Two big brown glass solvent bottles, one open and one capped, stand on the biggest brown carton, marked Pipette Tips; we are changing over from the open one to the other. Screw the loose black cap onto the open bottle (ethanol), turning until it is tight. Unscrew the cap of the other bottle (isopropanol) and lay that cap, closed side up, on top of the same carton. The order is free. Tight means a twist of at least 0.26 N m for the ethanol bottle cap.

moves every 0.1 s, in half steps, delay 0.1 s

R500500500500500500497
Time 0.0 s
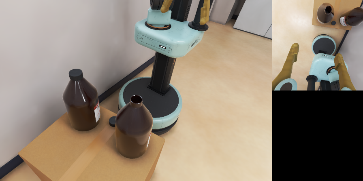C543 R534538367500600500420500561100e531492416

R490512502
R474532503500498500490
R454558503
R438578504500498500485
R428590506500496500500
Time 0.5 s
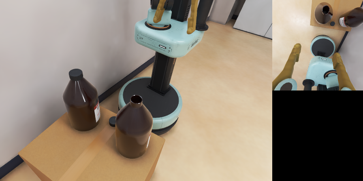C543 R528547367500600500420500560085e529492418

R424594506498496502493
R422594505498496502500
R422594505500496502493
R426596506500496502500
R430600505498496502495
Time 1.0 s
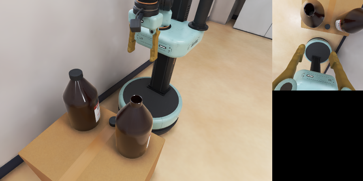C543 R508573369502600501418501557069e523493414

R438604504499496504500
R446610504499496504500
R458614502
R468618502498498502500
R480620500
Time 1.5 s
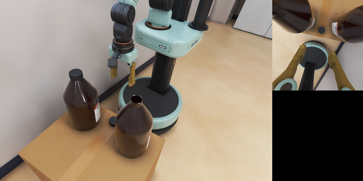C543 R494602370501600501416501554064e511504402

R488620500
R496620499
R498618498
R500600500
R500574500
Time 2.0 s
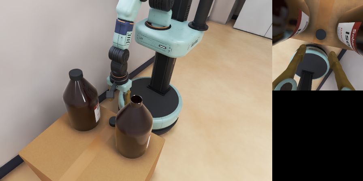C543 R491634370501600501416500554064e503526390

R500544500
hold
hold
R500500498
hold
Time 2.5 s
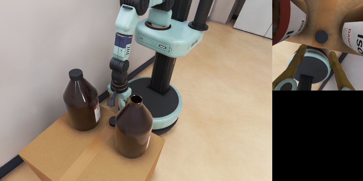C543 R491641370500600500416500554064e502536388

R497504496
R486516480
R473530466
R473542466
R481548477
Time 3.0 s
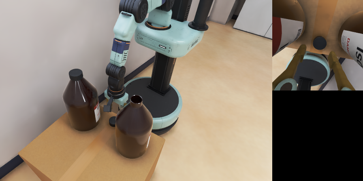C543 R488646366500600500416500554064e501541387

R490550488
R495544497
R500526500
R500508500
hold
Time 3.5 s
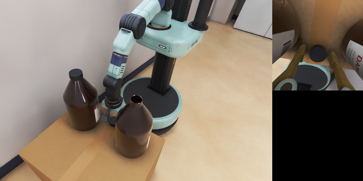C543 R486656363500600500416500554064e501555389

R500500500500500500460
R500500500500500500460
R500500500500500500460
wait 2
R500500500500500500460
R500500500500500500490
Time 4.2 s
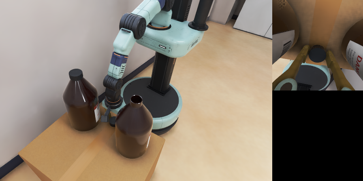C543 R486656363500600500416500554045e501555389

R500500500500500500490
R500500500500500500490
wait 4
R500472500
R500440500
R500410500
R500392500502494500500
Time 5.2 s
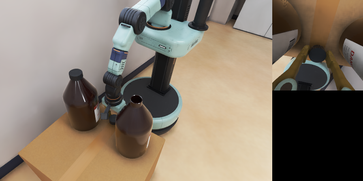C543 R486650363500600500416500554045e501548388

R500384500502464500500
R500384502502430500500
R500386502502406500500
R500386500502394500500
R500386500502392500500
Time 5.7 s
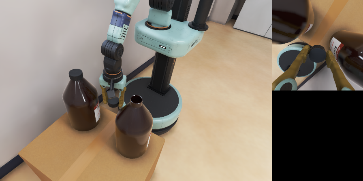C543 R486620363499600499401499513045e503522392

R500386500502392500500
R504392497502390500500
R508400490502390500500
R516412479502392500500
R527426468502392500500
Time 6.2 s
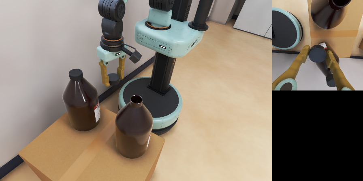C543 R487591362499600499434499425045e509506401

R538444454502390498500
R548460442502390498500
R558478430500392498500
R563490425500396498500
R556496432498414498500
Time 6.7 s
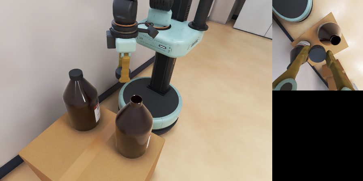C543 R497577350500600501526501404045e515508396

R543500449498438498500
R523500473498466498500
R508500490
hold
hold
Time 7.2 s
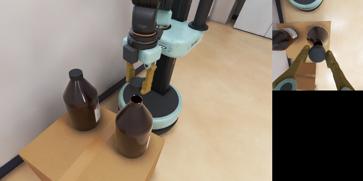C543 R506577339500600500568500426045e518516388

R502528498
R501556496
R501562496
R500552498
R500542500
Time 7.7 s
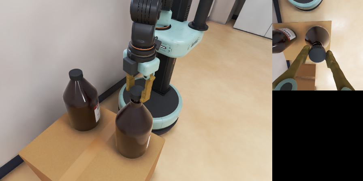C543 R507586338500600500568500426045e518519387

R500534500
R500526500
hold
hold
R500502498
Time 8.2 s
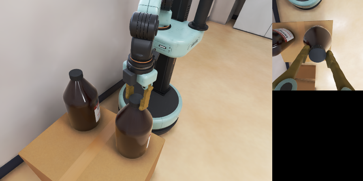C543 R507593339500600500568500426045e518521386

hold
hold
R499502496500530500500
R499502496500564500500
R499504496500590500500
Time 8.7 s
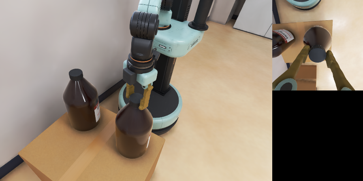C543 R507593339500600500562500421045e518521386

R497504496500604500500
R497504496500610500500
R497504496500610500500
R498504498500610500500
R496504499500612500500
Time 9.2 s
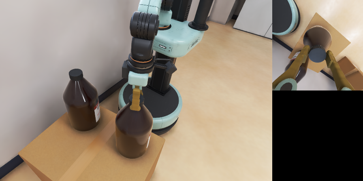C543 R507593339500600500476500403045e518521386

R496504499500612500500
R496504499500612500500
R496504501500612500500
R496504501500610500500
R496504501500610500500
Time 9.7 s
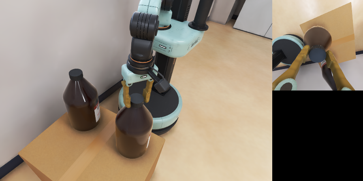C543 R507593338500600500405500469045e518521386

R496504503500612500500
R496504503500612500500
R498504502500612500500
R498504502500612500500
R498506502500612500500
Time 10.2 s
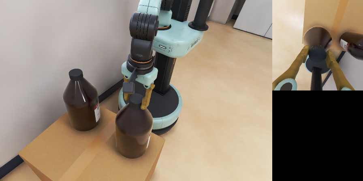C543 R506594339500600500423500564045e518520386

R498506502500610500500
R500506502500610498500
R500506502500612500500
R500506502500610500500
R500506502500604500500
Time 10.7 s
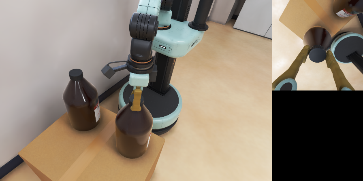C543 R506594339500600500513500599045e518521386

R500506502500592500500
R500506502500572500500
R502506500500550500500
R502506500500530500500
hold
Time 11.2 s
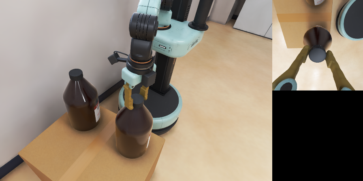C543 R506594339500600500574500567045e518521386

R500506500
hold
hold
R500506500500506500521
hold
hold
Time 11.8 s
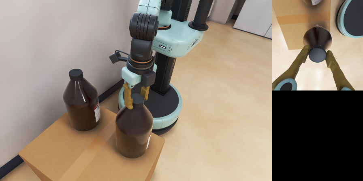C543 R507594339500600500576500564045e518520386

hold
hold
R500498500
R500484500
R500456500500504500500
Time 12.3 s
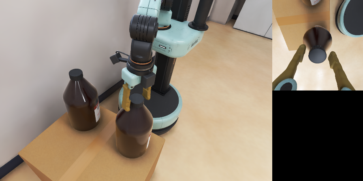C543 R507594339500600500578500563066e518521386

R485436507500512500500
R459430520500526500500
R431448535500536500500
R411476547500536500500
R400498552502532500500
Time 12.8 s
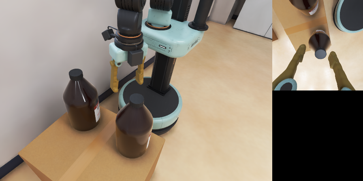C543 R496580344500600500589500546066e515514391

R396504554502532502500
R396504554502532502500
R396502554500532502500
R398504552500532502500
R402504551502532502500
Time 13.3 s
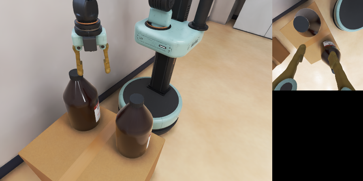C543 R470581358501600499598499518066e502514398

R417504544502526502500
R437502532501520504500
R461502520501512504500
R481502510
hold
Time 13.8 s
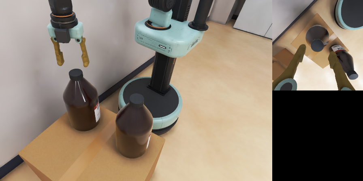C543 R453581367500600500600500500066e492522401

hold
hold
hold
R502516500
R502534498
R502542498
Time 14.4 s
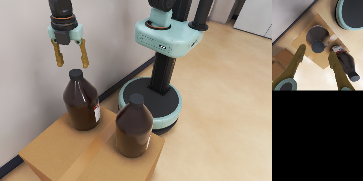C543 R453584367500600500600500500066e491522401

R502540500
R500538500
R500532500
R500520500
hold
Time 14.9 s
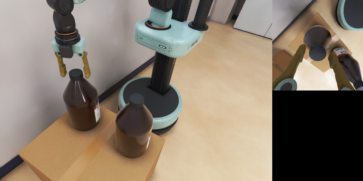C543 R454593367500600500600500500066e491525400

hold
R500500500500500500460
R500500500500500500460
R500500500500500500460
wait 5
R500500500500500500460
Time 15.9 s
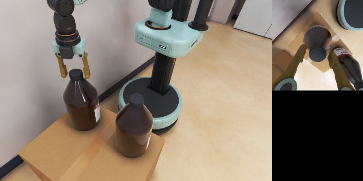C543 R454594367500600500600500500054e491525400

R500500500500500498460
R500500500500500500490
R500500500500500500490
R500500500500500500490
hold
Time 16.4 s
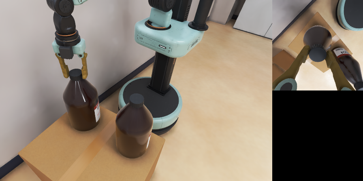C543 R454594367500600500600500500045e491525400

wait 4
R500502500500498500500
R500506500500494500500
R500506500500478500500
R500506500500458500500
R500506500500436500500
R500506500500416500500
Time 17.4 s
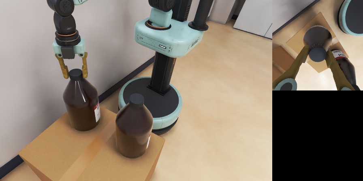C543 R454594367500600500598500518045e491525400

R500504500500398500500
R500504500502386500500
R500502500502384500500
R500500500500384500500
R500500500500384500500
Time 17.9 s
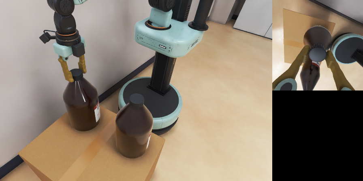C543 R454594367500600500542500591045e491525400

R498498500500384500500
R498498500500384500500
R498498500500386500500
R498498500500386500500
R498498500500386500500
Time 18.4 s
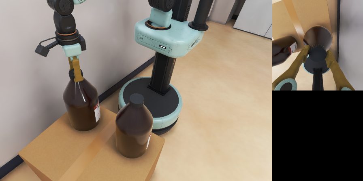C543 R454593367500600500442500581045e491524400

R498498498500384502500
R498498498500384502500
R498498498500386500500
R498498498500386500500
R500498498500386502500
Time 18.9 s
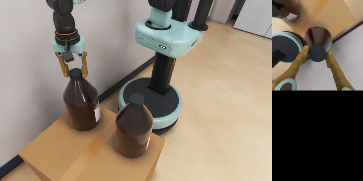C543 R454593367501600500401501490045e491525400

R500498498500384500500
R500496498500384500500
R500496498498386500500
R500494498498386500500
R500494498500388500500
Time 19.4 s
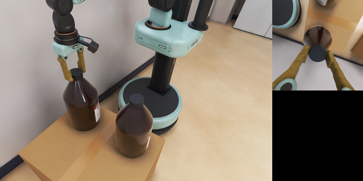C543 R453593367500600500459500409045e491525400

R500492498500404500500
R500492498498426500500
R500494500498458500500
R500500500500484500500
hold
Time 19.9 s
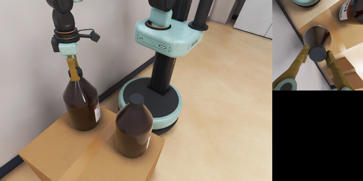C543 R453592367500600500524500403045e491524400

hold
hold
R500476502500508500500
R506454501500520500500
R534452498500548500500
R568466493500574500500
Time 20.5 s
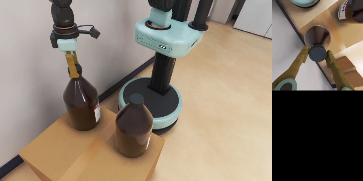C543 R454587367500600500518500402045e492522401

R596484492500592498500
R615502492500602498500
R609528494502608498500
R593554495501612496500
R560584495499612496500
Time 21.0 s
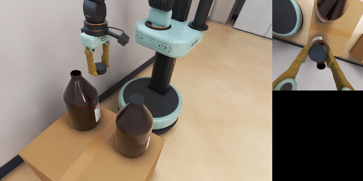C543 R477585364498600500440499420045e506506402

R532608498498608498500
R512622500498606498500
R504628501498604500500
R500628500500598500500
R500628500498588500500
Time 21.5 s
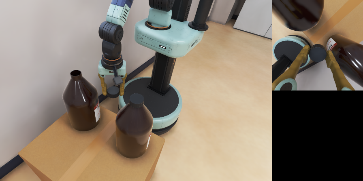C543 R486613364500600500400500506045e504517394

R498628500498560502500
R498626500498526502500
R500606500
R500582502
R498562500
